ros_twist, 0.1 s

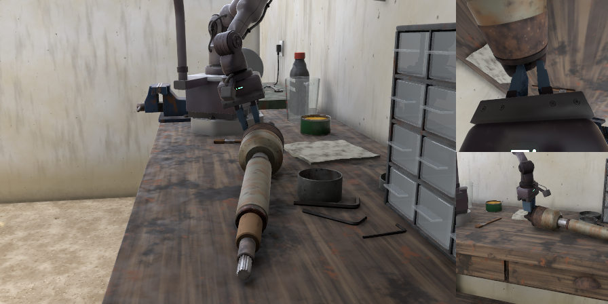R 234 -356 979, 21 17 -96, -91 -33 -26, 19. Camera 626 -1290 1169, -42 87 -25, 90 43 -2

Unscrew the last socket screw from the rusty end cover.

twist: {linear: {x: -0.013, y: -0.005, z: -0.006}, angular: {x: 0.47, y: -1.17, z: -0.10}}
gripper: {position: 0.024}
